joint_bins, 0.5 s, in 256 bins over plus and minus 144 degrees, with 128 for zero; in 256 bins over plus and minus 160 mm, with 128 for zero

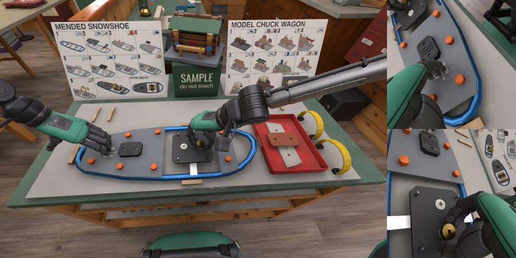R joints 130 41 -138 127 66 -24 43, 407 -50 879, 0 -1 -100, 57 82 -1, 31, tips 15 24 124, 24 69 125, 6 70 125, -10 40 66, -22 39 59. L joints -43 101 37 111 114 -64 -69, 397 320 877, 1 24 -97, 0 97 24, 96, tips 15 29 114, 21 -122 114, 4 -122 115, -13 -123 111, -29 -119 90. Torso joints 234. Base. Head -3 43. Camera 139 -6 1280, 63 -4 -77, -6 -100 1

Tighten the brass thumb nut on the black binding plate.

120 132 137 121 164 123 74 81 128 128 128 128 128 128 128 128 128 128 128 128 128 128 128 128 128 128 128 128 128 128 255 128 128 128 128 128 128 128 128 128 128 128 128 128 128 128 127 128 128 128 128 128
